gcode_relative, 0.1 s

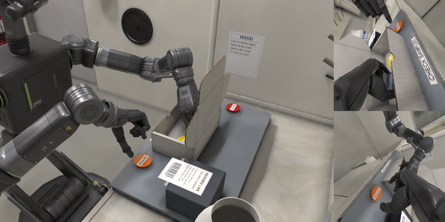R 538 -73 1009, 39 3 -92, -8 100 0, 41, tips 15 8 125, 15 86 125, 6 43 74, -10 40 66, -21 39 60. L 629 127 964, 38 13 -91, -32 95 0, 30, tips 14 -15 124, 15 -75 126, 6 -45 62, -10 -42 56, -22 -42 51. Base. Camera 879 -537 1542, -38 71 -59, 89 46 -1

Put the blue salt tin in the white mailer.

T1 G91 G1 X3.1 Y0.3 Z-11.5 A0.0 B0.0 C0.0 S41.8
T2 G91 G1 X0.0 Y0.0 Z0.0 A0.0 B0.0 C0.0 S15.8
T2 M100 (thumb) 0.0 7.5 1.0
T2 M100 (index) -0.9 -7.4 1.4
